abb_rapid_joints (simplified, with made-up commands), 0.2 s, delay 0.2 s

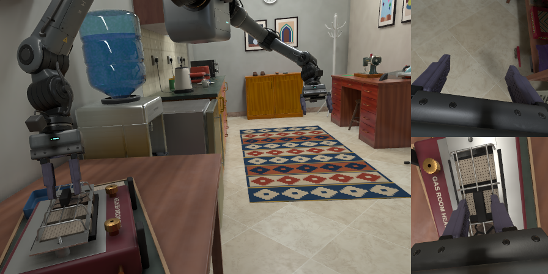R joints 13 100 -133 86 43 -4 -37, -70 -744 140, 22 -28 -94, -80 -61 0, 38. L joints 44 55 -78 98 -33 9 -143, 443 139 140, 14 -73 -67, -99 -17 -3, 94. Torso joints 529. Base. Camera 403 -1167 378, -33 91 -25, 94 32 -8
T_ROB_R: MoveAbsJ [13.4,99.8,-133.5,86.1,42.8,-3.7,-36.5], v10, fine, tool0;
T_ROB_R: g_MoveTo 37.8;
T_ROB_L: MoveAbsJ [44.4,54.8,-78.3,97.6,-33.4,8.7,-143.0], v10, fine, tool0;
T_ROB_L: g_MoveTo 94.0;
Set_torso [528.8];
Set_base [0.0,0.0,0.0];

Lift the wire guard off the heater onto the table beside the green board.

T_ROB_R: MoveAbsJ [13.5,99.5,-133.7,85.8,43.0,-3.8,-36.3], v10, fine, tool0;
T_ROB_R: g_MoveTo 0.0;
